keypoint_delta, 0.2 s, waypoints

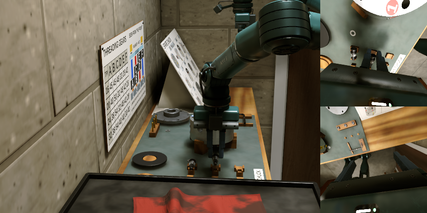R 275 261 1512, 1 100 0, 17 0 99, 110. L 132 452 1044, 0 100 0, 99 0 -15, 17. Base. Camera 505, -1 30 96, 100 3 0

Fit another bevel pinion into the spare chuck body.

R500500500 L499461501496500501506500499 B500500500
